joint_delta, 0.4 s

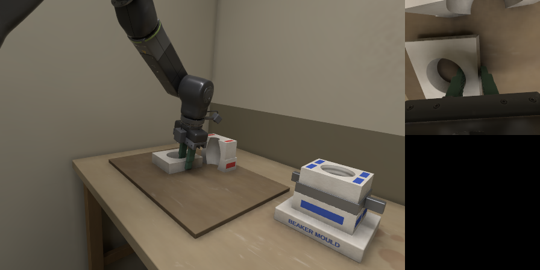R joints -21 58 68 12 49 21, 642 193 36, 3 18 -98, -13 -97 -19, 27. Torso joints 488. Base. Camera 189 -298 289, 71 66 -24, 69 -72 7

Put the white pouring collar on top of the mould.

R504457499494543507486 B500500500
